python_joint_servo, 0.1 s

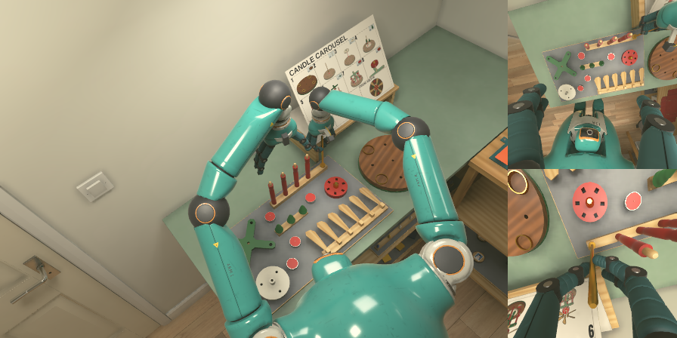R joints 113 46 -109 59 121 -79 -62, 599 -211 158, -1 -1 -100, -1 100 -1, 7, tips 0 -10 146, 12 8 146, -12 21 146. L joints 128 32 -67 63 -66 113 -23, 439 -9 415, 0 0 -100, 0 -100 0, 126, tips 0 75 145, 12 -74 147, -12 -74 147. Torso joints 477. Base. Camera -161 193 1286, 56 -11 -82, -38 -92 -14
right.servo_j([1.973, 0.799, -1.895, 1.026, 2.113, -1.371, -1.079])
right.gripper.move(0.007)
right.move_thumb(0.000, -0.010, 0.146)
right.move_index(0.012, 0.008, 0.146)
right.move_middle(-0.012, 0.021, 0.146)
left.servo_j([2.238, 0.563, -1.169, 1.100, -1.153, 1.973, -0.410])
left.gripper.move(0.126)
left.move_thumb(0.000, 0.075, 0.145)
left.move_index(0.012, -0.074, 0.147)
left.move_middle(-0.012, -0.074, 0.147)
torso.move(0.477)
base.move(0.000, 0.000, 0.000)

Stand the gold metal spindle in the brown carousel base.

right.servo_j([1.974, 0.799, -1.894, 1.026, 2.113, -1.373, -1.079])
right.gripper.move(0.000)
right.move_thumb(0.000, -0.004, 0.144)
right.move_index(0.012, 0.001, 0.143)
